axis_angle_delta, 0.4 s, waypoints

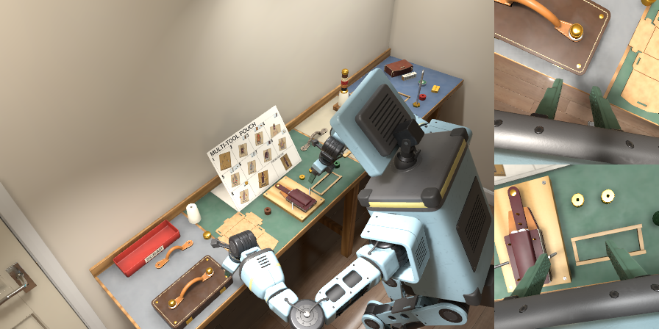R 488 -127 904, 35 -7 -94, -20 -98 0, 82. L 531 453 931, 35 0 -94, 0 -100 0, 41. Base. Camera -91 1047 2213, 46 -57 -68, -83 -55 -11

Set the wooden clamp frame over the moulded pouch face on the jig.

right position: -0.4 -15.2 0.0; rotation: 0.19 0.57 -0.80 1.2
left position: 0.0 0.0 0.0
